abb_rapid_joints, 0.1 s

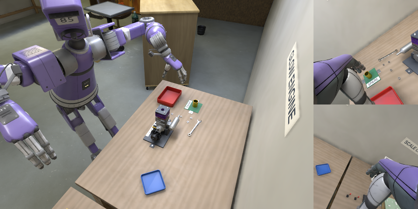R joints 30 112 18 105 105 -71 23, 446 -385 381, 0 2 -100, 100 -2 0, 96, tips 15 -12 123, 21 106 124, 4 106 125, -13 107 122. L joints 134 93 -104 138 63 -73 58, 402 327 181, 0 0 -100, -98 -17 0, 96, tips 15 12 123, 21 -105 124, 4 -106 125, -12 -107 121. Torso joints 442. Base. Camera 876 -425 796, -46 58 -68, 79 61 -1
T_ROB_R: MoveAbsJ [30.1,112.1,18.4,104.9,105.1,-71.1,23.3], vmax, fine, tool0;
T_ROB_R: g_MoveTo 96.0;
T_ROB_R: Set_thumb [14.9,-12.0,123.1];
T_ROB_R: Set_index [21.1,105.6,124.2];
T_ROB_R: Set_middle [3.9,106.3,125.3];
T_ROB_R: Set_ring [-12.5,106.7,121.6];
T_ROB_L: MoveAbsJ [133.8,93.5,-103.7,137.9,62.6,-73.3,58.1], vmax, fine, tool0;
T_ROB_L: g_MoveTo 96.0;
T_ROB_L: Set_thumb [15.1,12.2,123.0];
T_ROB_L: Set_index [21.0,-105.5,124.3];
T_ROB_L: Set_middle [3.8,-106.1,125.1];
T_ROB_L: Set_ring [-12.1,-107.0,121.4];
Set_torso [441.7];
Set_base [0.0,0.0,0.0];

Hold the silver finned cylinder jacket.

T_ROB_R: MoveAbsJ [33.0,108.1,15.7,104.5,103.3,-72.3,25.1], vmax, fine, tool0;
T_ROB_L: MoveAbsJ [133.8,93.4,-103.7,137.9,62.6,-73.4,58.2], vmax, fine, tool0;
T_ROB_L: Set_thumb [15.2,12.2,123.1];
T_ROB_L: Set_index [21.0,-105.4,124.3];
T_ROB_L: Set_middle [3.8,-106.3,125.1];
T_ROB_L: Set_ring [-12.1,-107.3,121.4];
Set_base [0.0,0.2,0.0];
